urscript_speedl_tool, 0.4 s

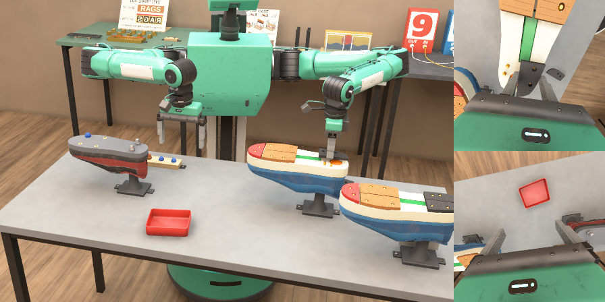R -121 624 1287, -1 100 -1, -98 0 22, 110. L 342 691 1377, 1 100 1, 21 -1 98, 45. Base. Camera 907, 1 45 89, 100 -2 0

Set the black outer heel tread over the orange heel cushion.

speedl(in_tool([0.000, 0.000, 0.000, 0.00, 0.00, 0.00]), a=5) # right
rq_move(0) # right
speedl(in_tool([-0.001, 0.002, 0.014, 0.00, 0.00, 0.00]), a=5) # left
rq_move(164) # left
set_base([0.000, 0.000, 0.000])
